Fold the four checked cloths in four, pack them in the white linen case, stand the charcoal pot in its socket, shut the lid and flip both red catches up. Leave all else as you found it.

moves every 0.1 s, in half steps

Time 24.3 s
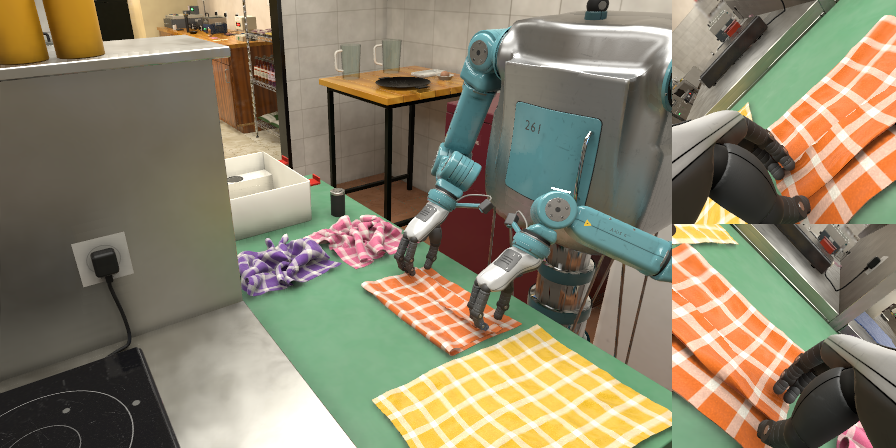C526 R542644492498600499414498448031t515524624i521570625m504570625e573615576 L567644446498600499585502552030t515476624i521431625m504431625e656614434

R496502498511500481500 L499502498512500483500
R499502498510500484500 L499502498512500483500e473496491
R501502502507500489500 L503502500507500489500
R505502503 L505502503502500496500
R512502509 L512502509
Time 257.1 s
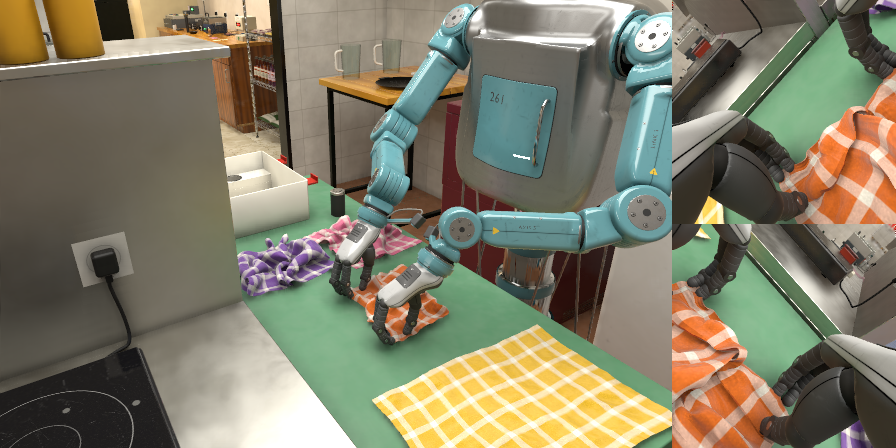C526 R507646475500600500423500437023t514528625i521565626m504566625e534590564 L525646439500600501592500539023t515472625i521434625m504434625e620593442

Rt501499500
L500504500
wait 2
Rt501505500i500494500m500495500 Lt500494500i500505500m500504500
R501506502t500505500
Rt500505500i500494500m500494500 L500506500t500494500i500505500m500505500
Rt500505500i500494500m500494500 Lt500495500i500505500m500505500
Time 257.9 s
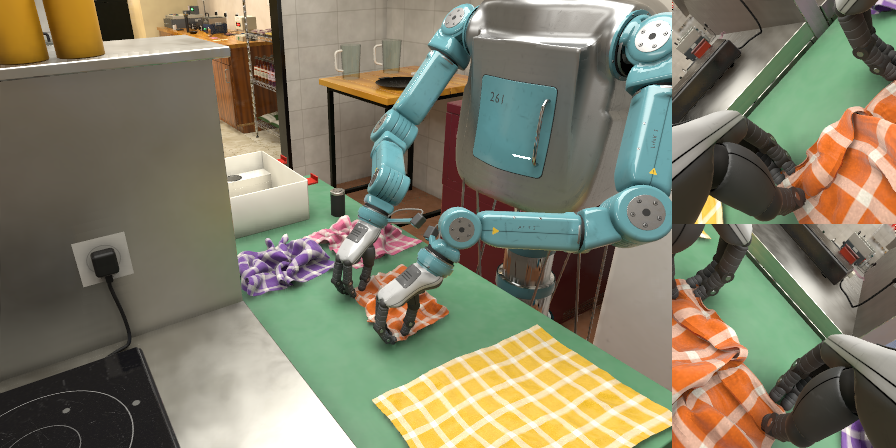C526 R507646475500600500423500437013t515532625i521559626m504560626e534590564 L525646440500600501592500539012t515467625i521439625m504439625e620593442

Rt501505500i500494500m500494500 L500506497t500495500i500505500m500505500
Rt500505500i500493500m500494500 Lt500495500i500506500m500505500
R498508501t500506500i500493499m500494500 Lt500494500i500506500m500505500
Rt500506500i500492498m500494500 Lt500494500i500506500m500505500
Rt500507499m500494499 Lt500494500i500506499m500505500
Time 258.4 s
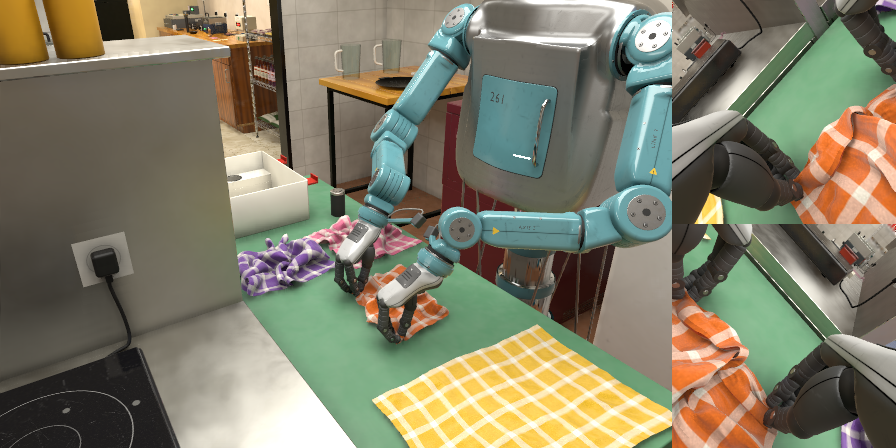C526 R507645475500600500423500437000t515536625i521551626m504551626e534590564 L525646439500600501592500539000t515461625i521446626m504447625e620593442

R498508501t501506498m500498499 Lt500494499i500507498m500505500
R498506501t502514495i499491496m501495497 Lt500498499m500506500
Rt502521492i498486494m501494496 L502508499t501493498m500502499
Rt502523492i498485494m501493497 L502508499499498498500t501485495i499510496m501503497
R498506501 Lt502478492i498514494m501505496
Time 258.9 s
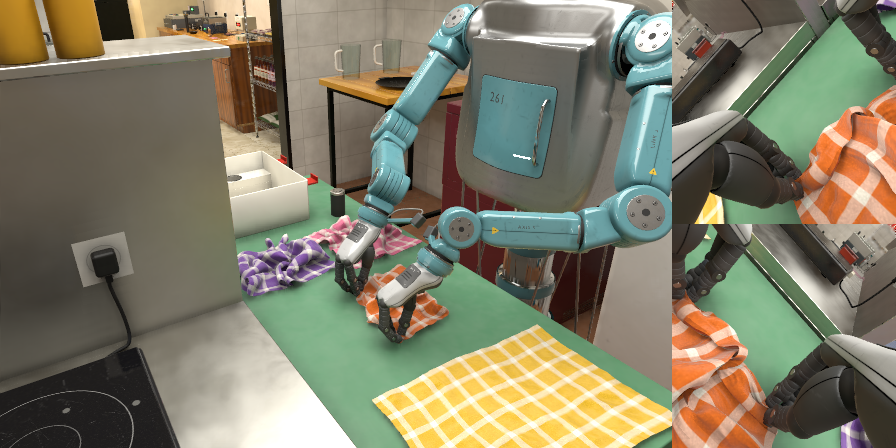C526 R507645475500600500423500437000t515537625i521550626m505550626e534590564 L525646439500600500592500540000t515460625i522448626m504449625e620593442

R498508501 Lt502477491i498515494
Rm500493496 L502506499500500500500
Lm500506497
hold
R498506501
hold
L499508498
R498508501
hold
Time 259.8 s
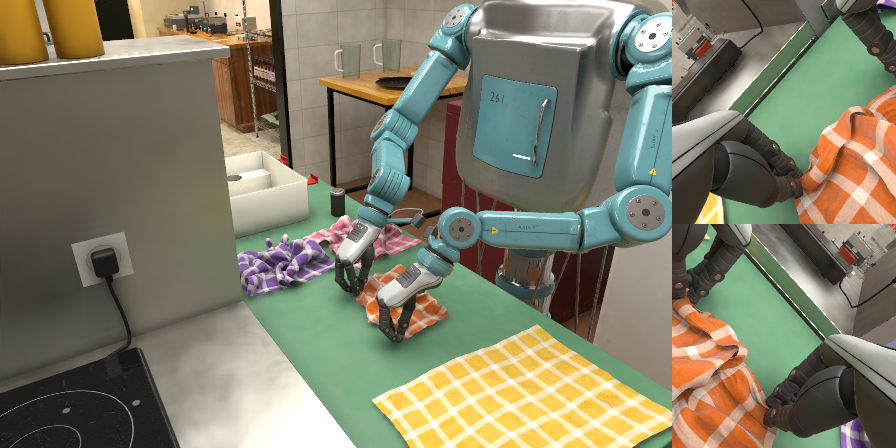C526 R507645475500600500423500437000t515537625i521550626m505550626e534590564 L525646439500600500592500539000t515459625i523448626m504450625e620593442

L502506499
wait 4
R497496502 L502494499
R497484502 L502482499
R498476501 L500474497
R498472501 L502470499
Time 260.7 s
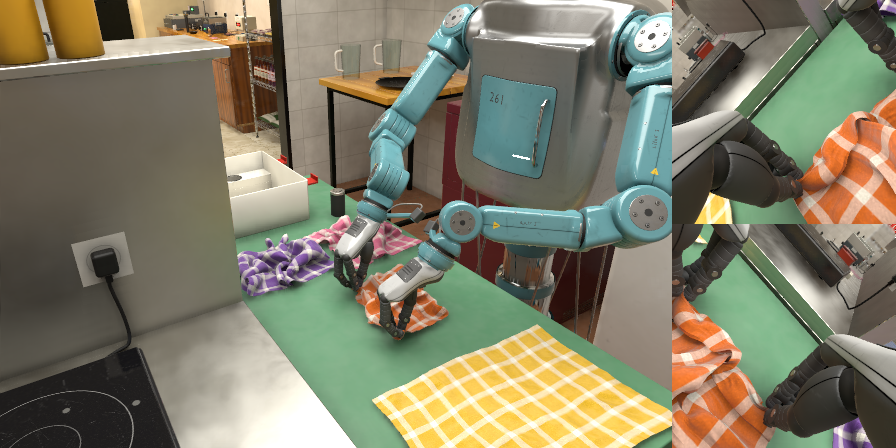C526 R507642476500600500422500437000t515537625i521550626m505550626e533590564 L525642439500600500592500540000t515459625i523448626m504450625e620593441

R498474501 L502470499
R497474500503500500500 L500472497
R499474498501500502500 L500472497
R499472498 L500472497498500501500
R497472500497500502500 L502472496498500504500
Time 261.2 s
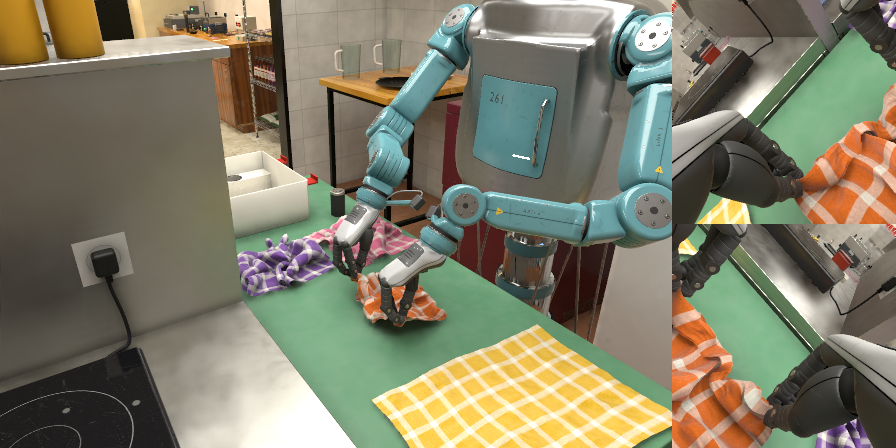C526 R506635475499600500422499437000t515537625i521550626m505550626e531588564 L525635438499600499592501540000t515459625i523448626m504450625e620591439

R496472501 L502472496
R496472501498500504500 L503472498500500503500
R497472500498500504500 L503472498498500504500
R496474498497500502500 L503472495498500504500
R494474499497500502500 L503472495498500504500
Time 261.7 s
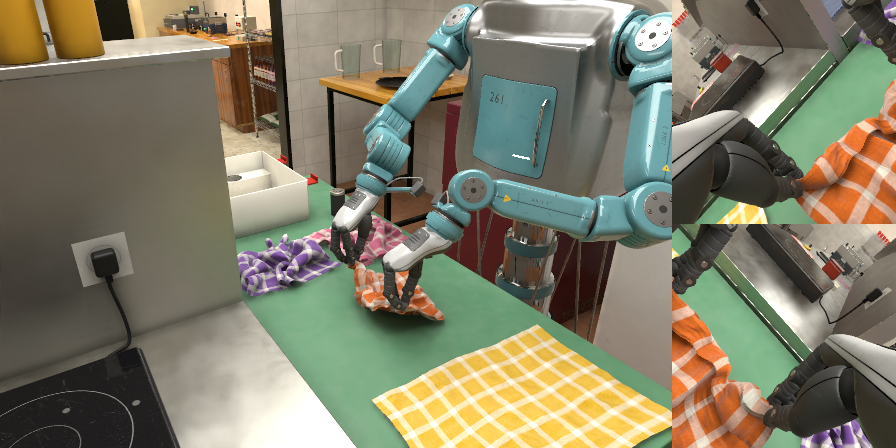C526 R505627475496600497423495437000t515537625i521550626m505550626e530587565 L526627437496600498592505539000t515459625i523448626m504450625e622590437

R494472499498500504500 L501472494498500504500
R496472498498500504500 L501474494498500504500
R496472498497500502500 L502472493
R496472498497500502500e487488500 L505472493500500503500
R493472498498500504500 L502472493498500504500
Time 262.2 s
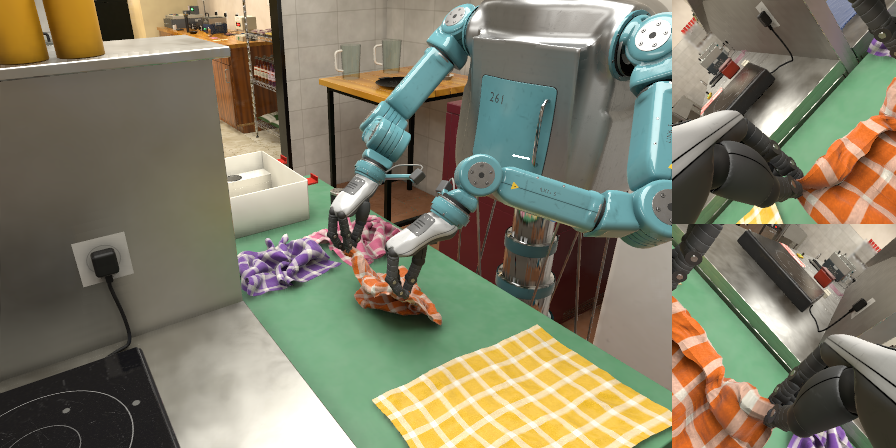C526 R503620475493600495423491437000t515537625i521550626m505550626e528585566 L527620436492600497592508539000t515459625i523448626m504450625e623589435

R493474498498500504500 L502474493498500504500
R496484498 L502484496
hold
hold
R500500500
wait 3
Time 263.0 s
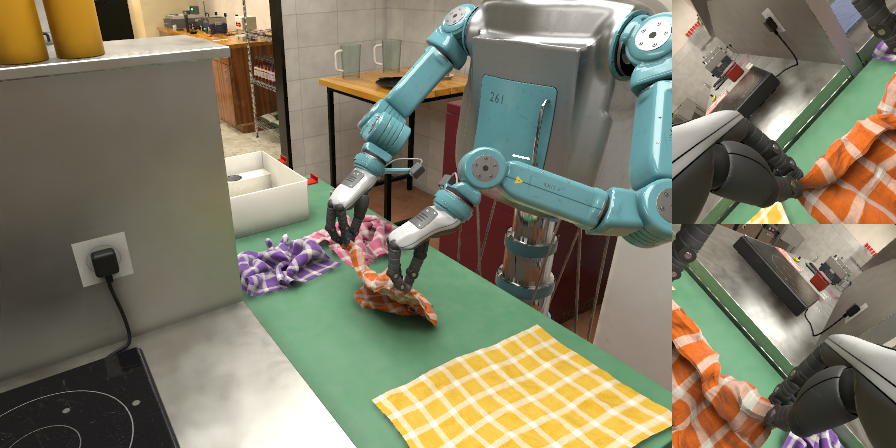C526 R503617474492599494423490437000t515537625i521550626m505550625e526584565 L527617435491600496591510539000t515459625i523448626m504450625e624588434

R500498500 L499498498
R496484498498500501500 L495484497500500503500
R491468495497502502500 L492468493498500504500
R488460494495502504500 L490460490497498505500
R488460494497500505500 L490460490497498505500
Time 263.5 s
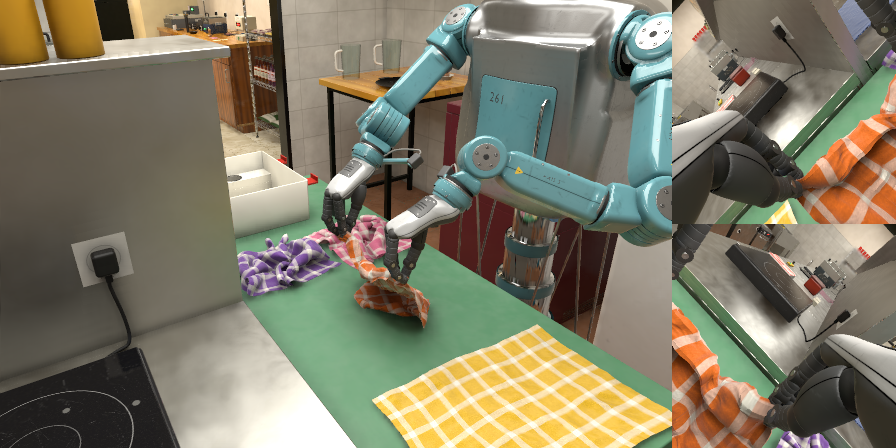C526 R501610473489599492423487438000t515537625i521550626m505550625e525583564 L525610433488599494591513540000t515459625i523448626m504450625e622587433

R488462494497500505500 L490460490498500507500
R488462494497502505500 L491462492499500506500e490484487
R488460491 L490460490498498504500
R488460491497500502500 L488460491497498505500
R488460494495500504500m500496498 L489460493
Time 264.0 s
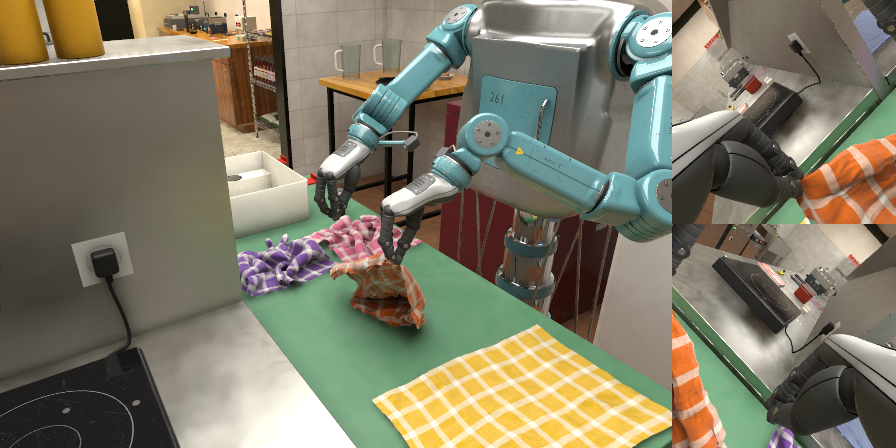C526 R497600471486598489423482439000t513541624i521547625m505547624e523579562 L522600431483598492590518540000t515459625i523448626m504451625e619583430

R488460494497502505500 L491462492498500504500
R488460494497502505500 L490460490498500507500
R489462493497500505500t503511496i500496498m500500499 L490460490498500507500
R489462493497500505500 L490460490498498504500
R489462493498502504500t503512495i499494497m500499499e488478491 L488460491498498504500
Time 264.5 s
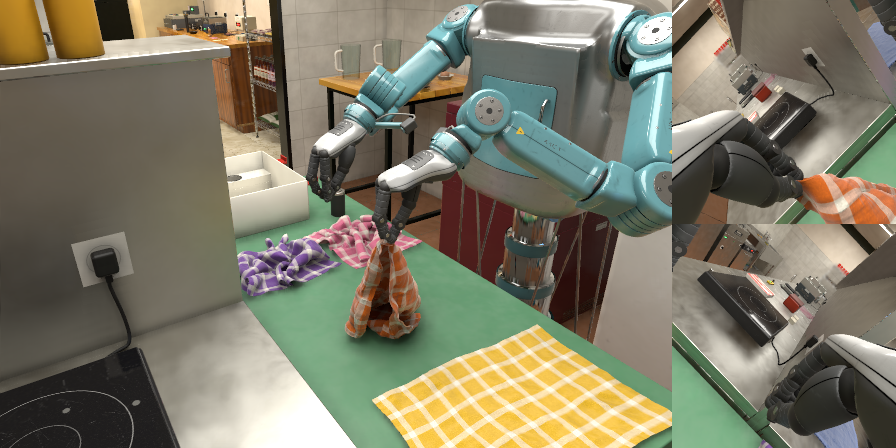C526 R494589470481597486423477440000t514542624i521549625m504549624e521575560 L519589428479597490588523541000t515459625i523448626m504451625e616580429

R488460494497502502500t503511496i499494497 L490462490497500505500
R488460494495502504500t501502499i500499499m500500501 L490462490497500505500
R488460494497500505500i500499500 L491460492497498505500
R488460494497500505500 L489460493499498506500
R488462494497502505500 L488460491499500506500
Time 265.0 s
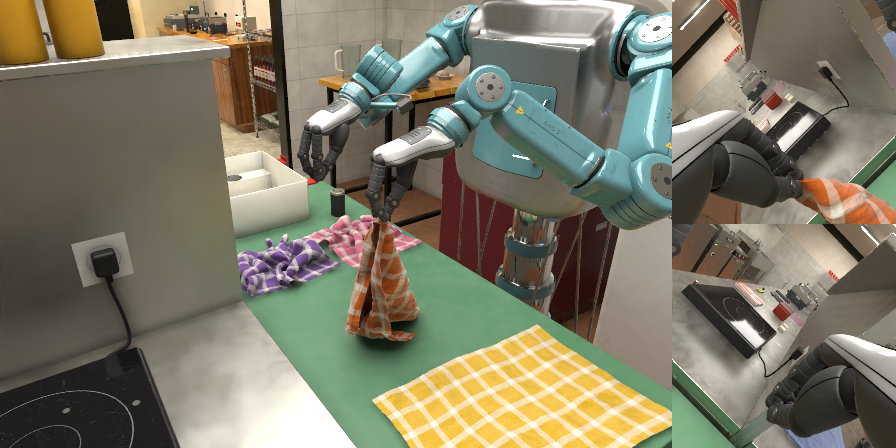C526 R491579468477596483424472442000t514541624i521550626m504549625e519570558 L516579426475596488587528541000t515458625i523448626m504451625e612576428

R489462493i500498499 L490460490497500505500
R489460493495500504500 L491462492497498505500
R489460493495500504500 L490462490498498504500
R488460494497500505500 L490462490498500504500
R488460494497502505500 L490460490497500505500
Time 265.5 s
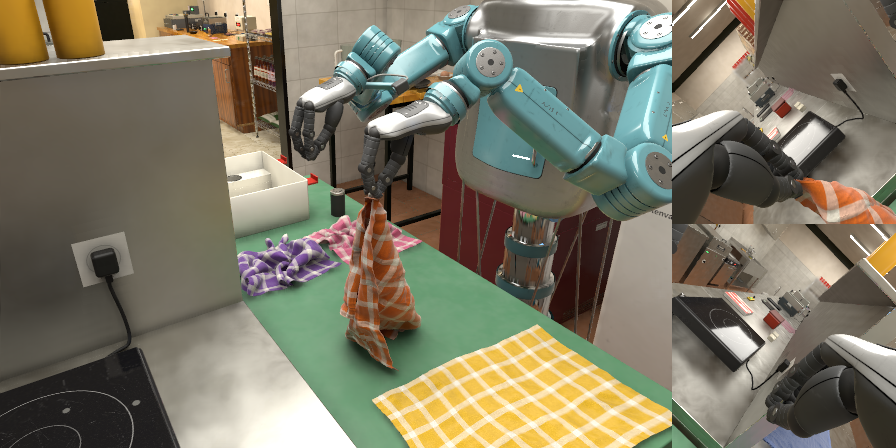C526 R488568466474594480424467444000t514541624i522550625m504549625e517565555 L513568423471594486585533540000t515458625i523448626m504451625e608572427

R488462494497502505500 L490460490498498507500
R489462493 L491460492499498506500
R489462493495500504500 L491460492498498504500
R489462493495500504500 L489464493497500505500
R492476496 L493476495498500504500
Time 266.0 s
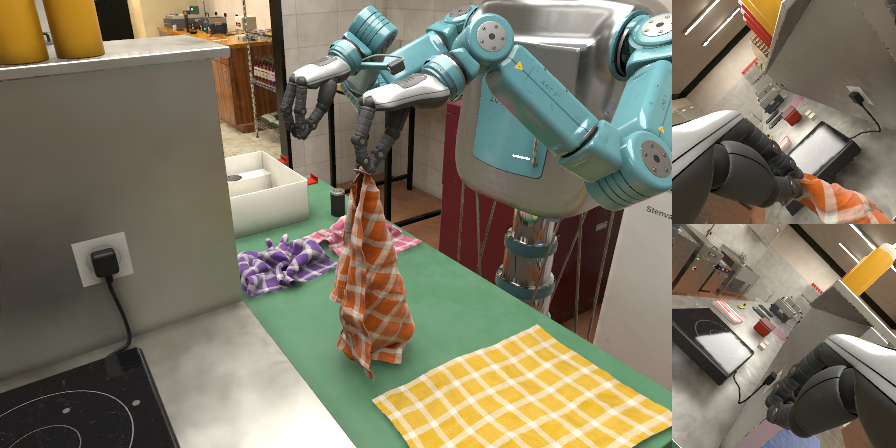C526 R485558464470593478425463445000t514541624i522550625m504549625e516560553 L511558421466593483583538540000t515458625i523448626m504451624e604567426

hold
hold
hold
hold
hold
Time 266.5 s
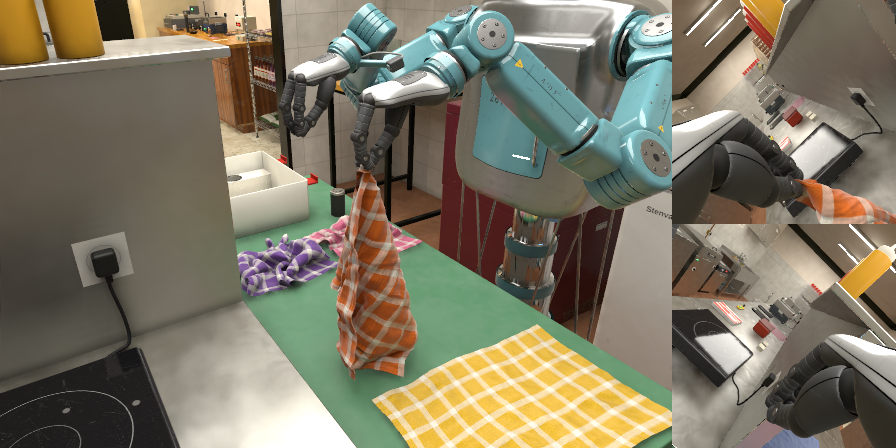C526 R485558464470593478425463445000t514541624i522550625m504549625e516559552 L511558421466593483583538541000t515458625i523448626m504451624e604566426

hold
hold
hold
hold
hold
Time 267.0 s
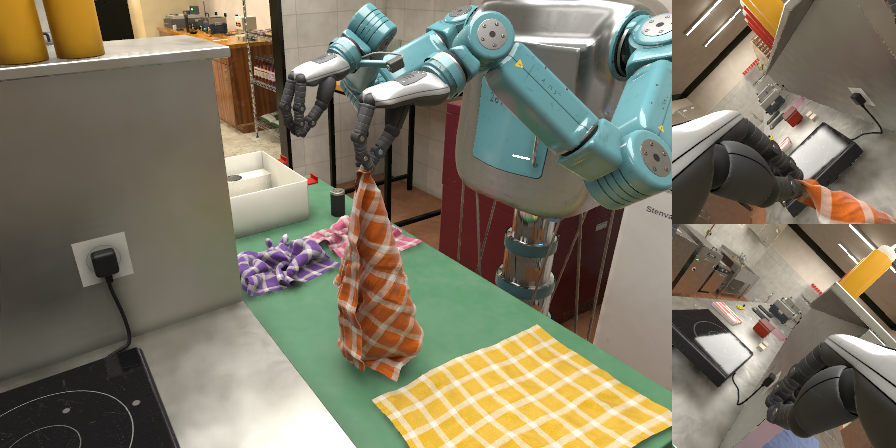C526 R485558464470593478425463445000t514541624i522550625m504549625e516559552 L511558421466593483583538541000t515458625i523448626m504451624e604566426

hold
hold
hold
hold
hold
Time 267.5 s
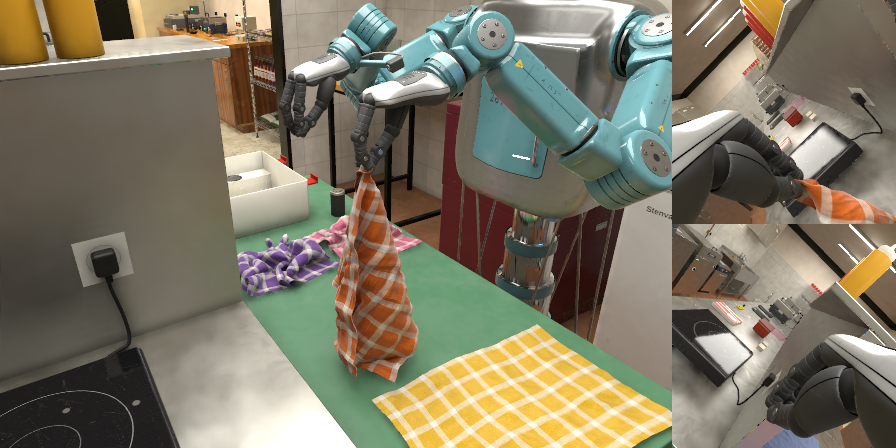C526 R485558464470593478425463445000t514541624i522550625m504549625e516559552 L511558421466593483583538541000t515458625i523448626m504451624e604566426

hold
hold
Rt502504499i499497499
hold
hold
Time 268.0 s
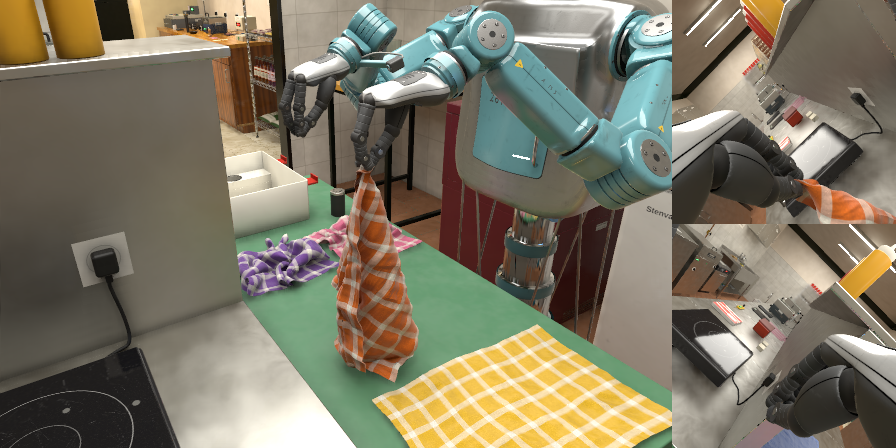C526 R485558464470593478425463445000t514541624i521550625m504549625e516559552 L511558421466593483583538541000t515458625i523448626m504451624e604566426

Rt501503499i500498499
hold
hold
hold
hold
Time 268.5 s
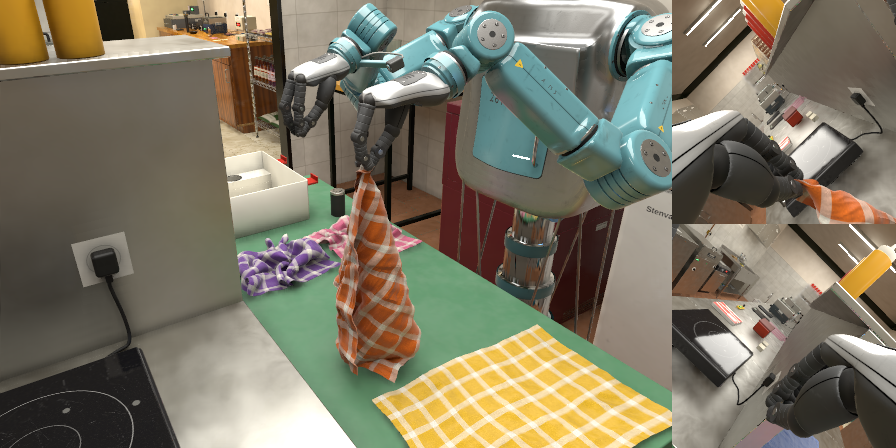C526 R485558464470593478425463445000t514541624i521550625m504549625e516559552 L511558421466593483583538541000t515458625i523448626m504451624e604566426

hold
hold
hold
hold
hold
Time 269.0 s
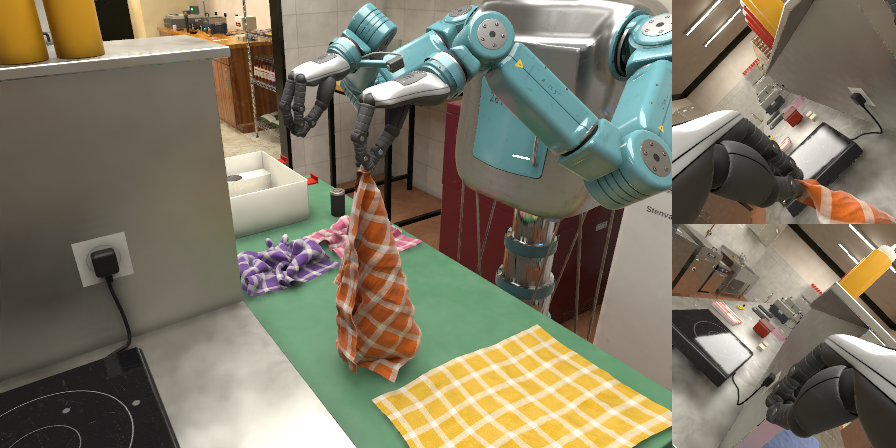C526 R485558464470593478425463445000t514541624i521550625m504549625e516559552 L511558421466593483583538541000t515458625i523448626m504451624e604566426

hold
hold
hold
hold
hold
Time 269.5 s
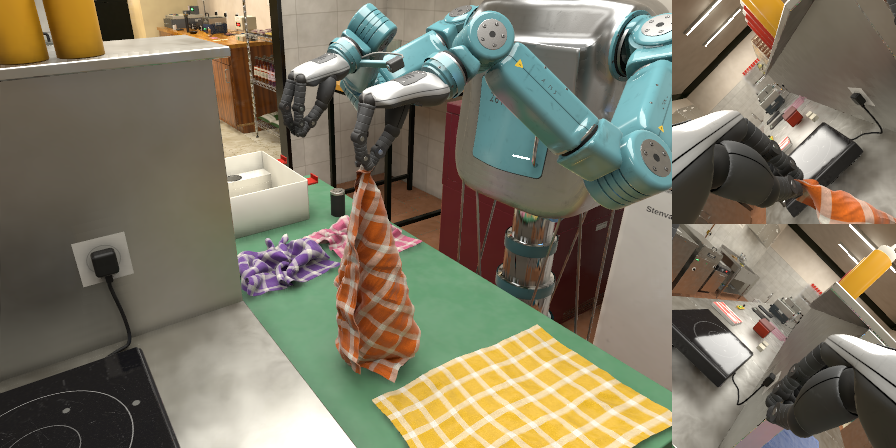C526 R485558464470593478425463445000t514541624i521550625m504549625e516559552 L511558421466593483583538541000t515458625i523448626m504451624e604566426

hold
hold
hold
hold
hold
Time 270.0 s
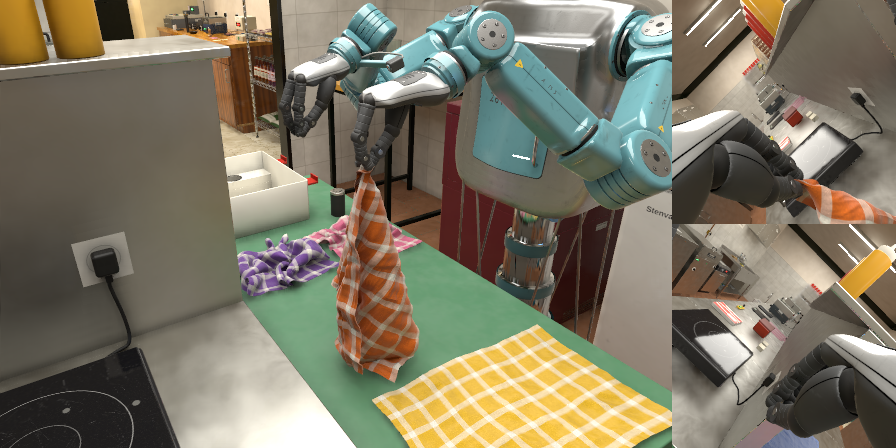C526 R485558464470593478425463445000t514541624i521550625m504549625e516559552 L511558421466593483583538541000t515458625i523448626m504451624e604566426

hold
hold
hold
R495502519i500499500e490500520 L499494518
R490506539500498500500t501497500i500504501m500505501 L501488537
R486508550502496499500t500485501i501516502m500517501 L503484549
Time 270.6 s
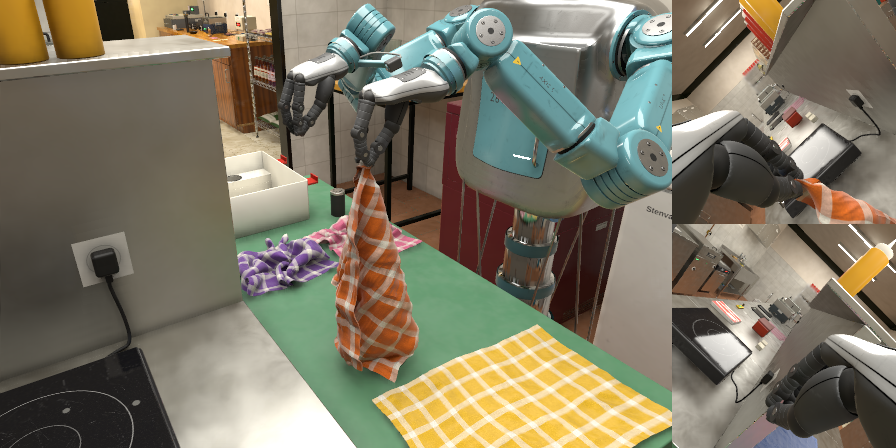C526 R484559468470593478425463445000t514541624i522551626m504550625e514560556 L511557424466593483583538541000t515458625i523448626m504451624e603566427

R487508548502496499500t500476501i501521501m500522502 L501486550
R489506547502496499500t500479500i500520499m500521499 L502488544
R489508547502496499500i499513499 L502490544
R489508547502496499500t501496500i499507499m500506499 L502492547e482492509
R489508547502496499500 L503492549
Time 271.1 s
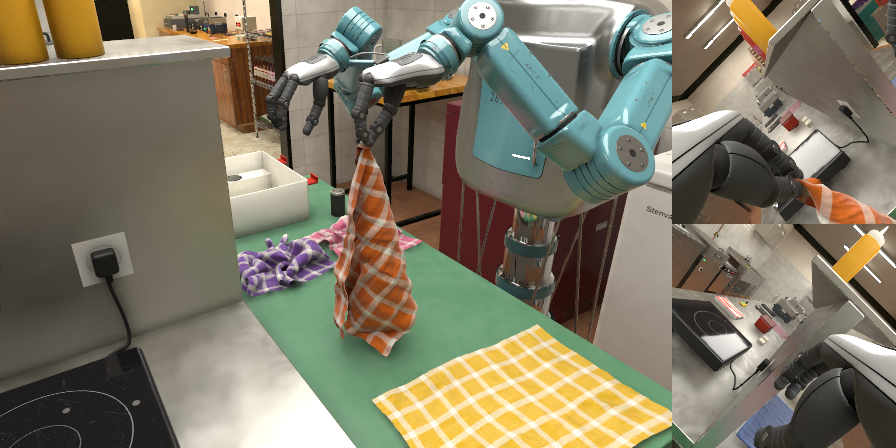C526 R480561481472593477427464442045t515517624i521576626m504576625e512564568 L511554437466593483583538541000t515458625i523448626m504451624e598565430

R489508544 L503492546
R491508543502496499500 L503494546
R492510545 L503496546
R490510546502496499500 L503498546
R490510546502496499500 L503498549
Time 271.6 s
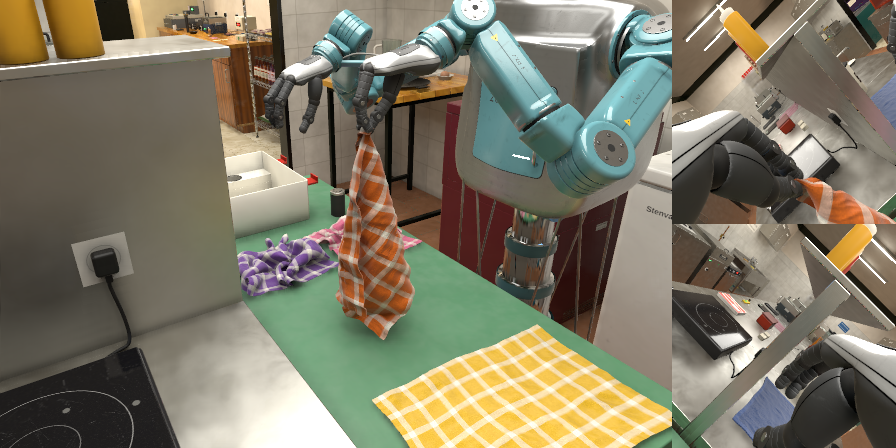C526 R478563493473594477429465439045t515517625i521577625m504577625e511566580 L512552449466593483583538541000t515458625i523448626m504451624e593565434

R493510546502496499500 L504500550
R493510549502496499500 L505502555
R491512553502496499500e502500557 L506502559e480490516
R492512555502496499500e504498560 L506502562498500501500e482474504
R494512553502496499500e506498559 L506504562e482466499
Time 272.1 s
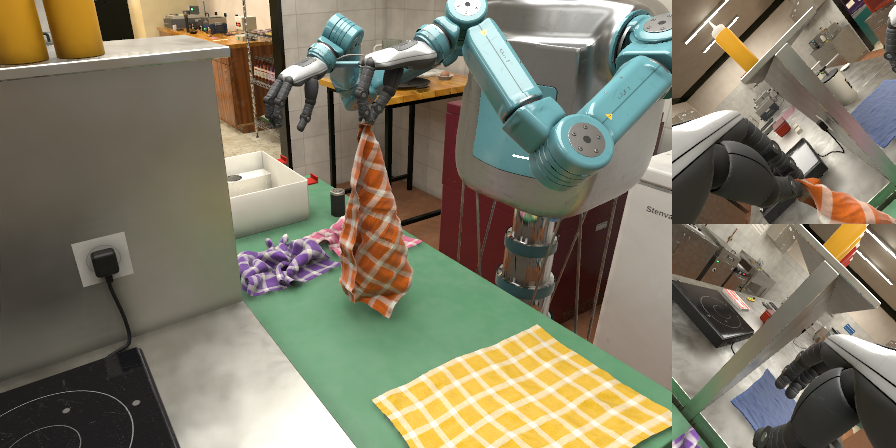C526 R476566506475594478431466436045t515517625i521577625m504577625e511567594 L513553464466592483583539540000t515458625i523448626m504451624e588563438

R494512551502496499500 L506506559501500502500e481470502
R494512548500496497500 L505508555501500502500e482474506
R495514542500496497500 L504508548e485474507
R496514534502496499500 L503506539498500501500e487474506
R497516522503496498500 L503508526e491482502
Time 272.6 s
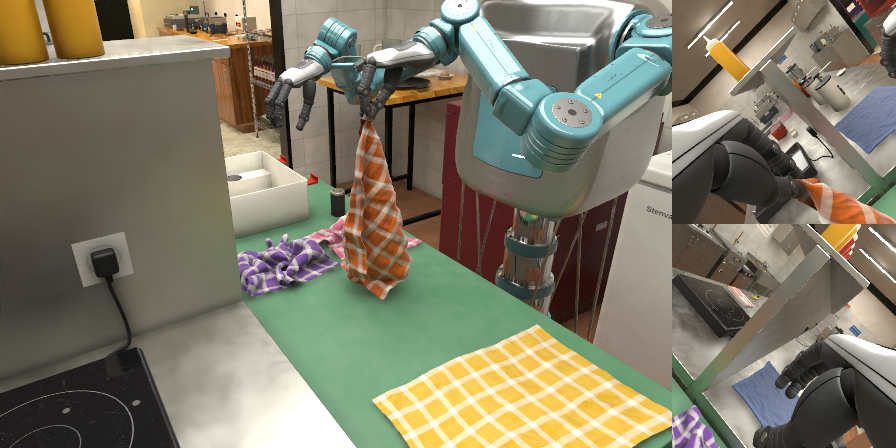C526 R475569518477595477433468433045t515517625i521577625m504577625e514567608 L514555478464592482582540540000t515458625i523448626m504451624e583555440

R497516512503496498500 L501510514e496488498
R498516504503496498500 L500514503503500498500e501492494
R502518499503496498500 L499518493503498495500e505492491
R502520496503498498500 L500524487503498495500e510490484
R502520493503498498500 L499528483502498496500e512490480
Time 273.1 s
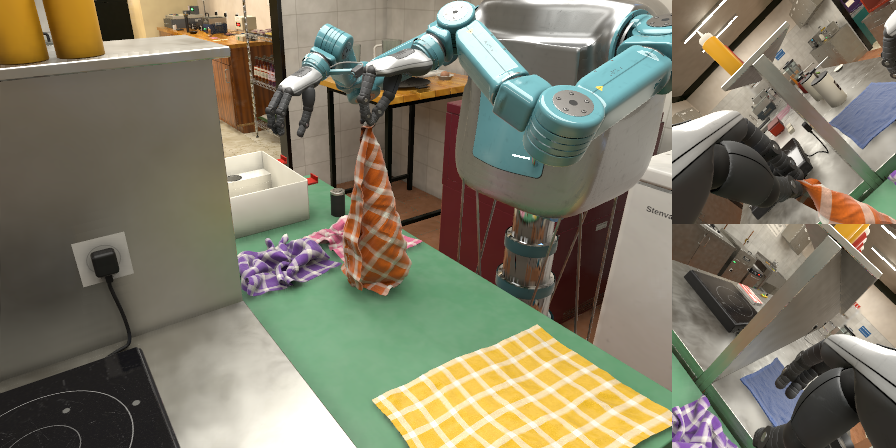C526 R475574519480596479435471430045t515517625i521577625m504577625e515568610 L515559478467593483583537542000t515458625i523448626m504451624e584553438

R504522492503498498500 L498534478503496495500e515500480
R505522491503496498500 L499538476503496495500
R505522491505496496500 L499542470503498495500
R506524488 L498544468502498496500
R506524488503498498500 L498548466502496496500
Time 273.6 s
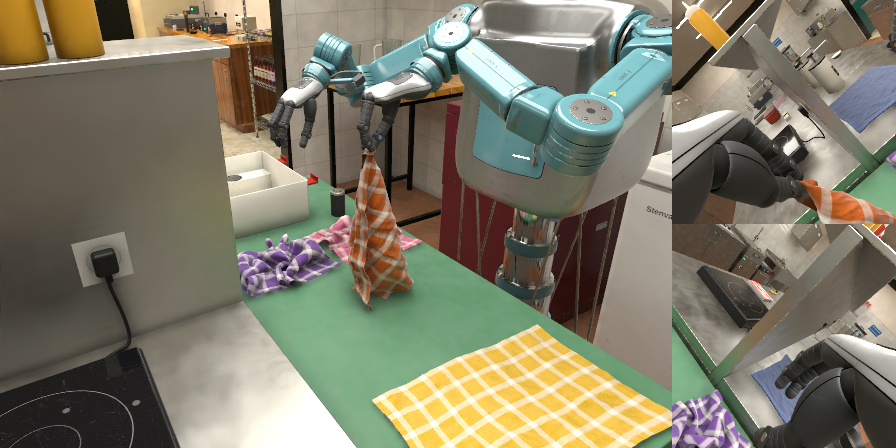C526 R476580517483597482436475427045t515517625i521577625m504577625e516570608 L514569471471595485583533545000t515458625i523448626m504451624e589556433

R506526488503498495500 L498548466503496495500
R507526487503498495500 L498548466503498495500
R507524487503496498500 L499548463502498496500
R507524487503496498500 L499548463502496496500
R509526485503498498500 L500546464503496495500
